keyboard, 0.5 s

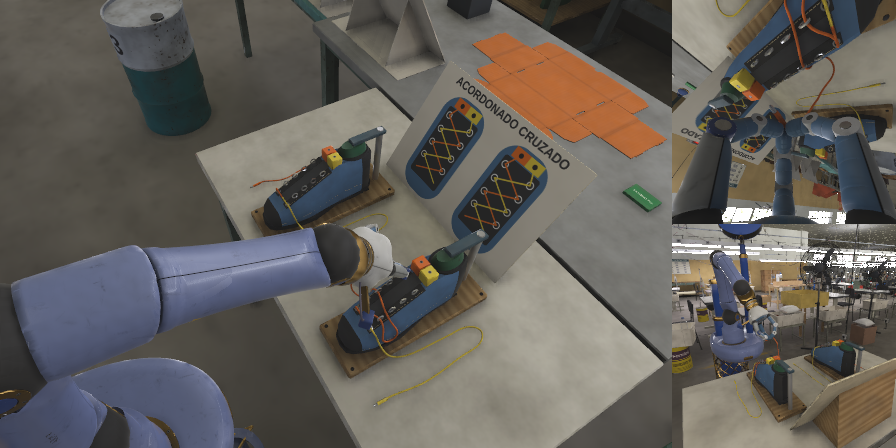R 76 644 420, 34 80 50, -85 3 52, 1, tips 0 -10 132, 9 5 133, -4 2 133. Base. Camera 856, 0 79 61, 100 0 0

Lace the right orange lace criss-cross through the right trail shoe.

> d14 f45 s5 i1 q6 l7 x1
